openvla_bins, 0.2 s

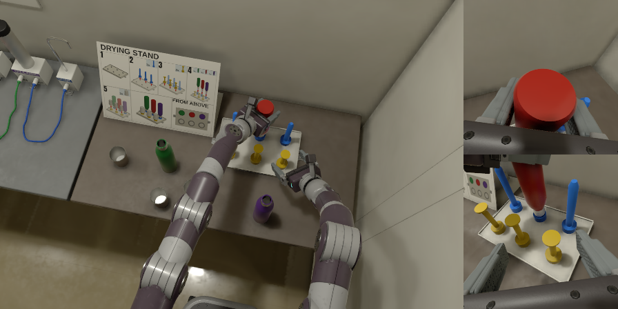R 185 22 1323, -36 -48 80, 90 -39 17, 94. L 120 -149 1346, 57 -45 69, 76 62 -22, 60. Base. Camera 2193, 2 -37 -93

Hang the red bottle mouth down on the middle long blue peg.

128 128 128 128 128 128 255 128 128 124 128 128 128 146 128 128 128
